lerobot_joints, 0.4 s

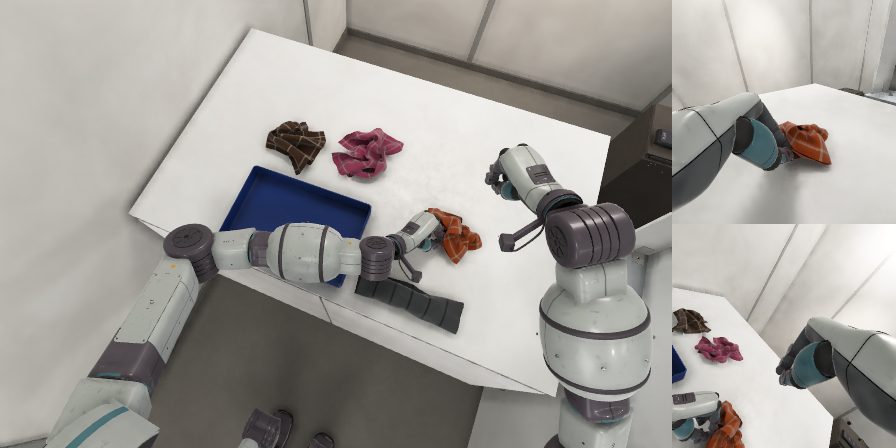R joints 94 42 -35 99 65 -73 8, 849 -187 1156, 26 17 -95, 80 52 31, 0, tips 16 51 154, 28 63 155, 8 54 93. L joints 88 25 -77 98 12 -53 91, 815 -148 839, 27 -47 -84, -95 0 -31, 0, tips 23 -47 154, 25 -65 155, 9 -56 79. Torso joints 404. Base. Camera 404 -83 1847, 30 20 -93, 45 -89 -4
{"right_j1.pos": 93.6, "right_j2.pos": 42.0, "right_j3.pos": -35.1, "right_j4.pos": 99.5, "right_j5.pos": 65.3, "right_j6.pos": -72.8, "right_j7.pos": 7.8, "right_grip.pos": 0, "right_thumb_x.pos": 15.6, "right_thumb_y.pos": 51.4, "right_thumb_z.pos": 153.8, "right_index_x.pos": 28.4, "right_index_y.pos": 63.4, "right_index_z.pos": 155.1, "right_middle_x.pos": 8.3, "right_middle_y.pos": 54.3, "right_middle_z.pos": 93.1, "left_j1.pos": 88.1, "left_j2.pos": 24.5, "left_j3.pos": -76.9, "left_j4.pos": 98.3, "left_j5.pos": 12.0, "left_j6.pos": -53.2, "left_j7.pos": 91.4, "left_grip.pos": 0, "left_thumb_x.pos": 22.7, "left_thumb_y.pos": -47.1, "left_thumb_z.pos": 153.6, "left_index_x.pos": 24.9, "left_index_y.pos": -65.0, "left_index_z.pos": 155.2, "left_middle_x.pos": 8.5, "left_middle_y.pos": -56.0, "left_middle_z.pos": 78.7, "t1.pos": 404.3, "forward.pos": 0.0, "left.pos": 0.0, "turn_left.pos": 0.0}

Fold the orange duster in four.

{"right_j1.pos": 93.6, "right_j2.pos": 42.0, "right_j3.pos": -35.1, "right_j4.pos": 99.5, "right_j5.pos": 65.3, "right_j6.pos": -72.8, "right_j7.pos": 7.8, "right_grip.pos": 0, "right_thumb_x.pos": 17.0, "right_thumb_y.pos": 52.7, "right_thumb_z.pos": 153.7, "right_index_x.pos": 28.2, "right_index_y.pos": 63.9, "right_index_z.pos": 155.3, "right_middle_x.pos": 8.3, "right_middle_y.pos": 54.4, "right_middle_z.pos": 92.4, "left_j1.pos": 88.6, "left_j2.pos": 26.0, "left_j3.pos": -76.3, "left_j4.pos": 100.2, "left_j5.pos": 13.4, "left_j6.pos": -53.8, "left_j7.pos": 90.6, "left_grip.pos": 0, "left_thumb_x.pos": 21.9, "left_thumb_y.pos": -56.8, "left_thumb_z.pos": 151.0, "left_index_x.pos": 26.9, "left_index_y.pos": -54.7, "left_index_z.pos": 152.1, "left_middle_x.pos": 8.5, "left_middle_y.pos": -56.1, "left_middle_z.pos": 78.7, "t1.pos": 404.3, "forward.pos": -0.1, "left.pos": -0.2, "turn_left.pos": 0.0}
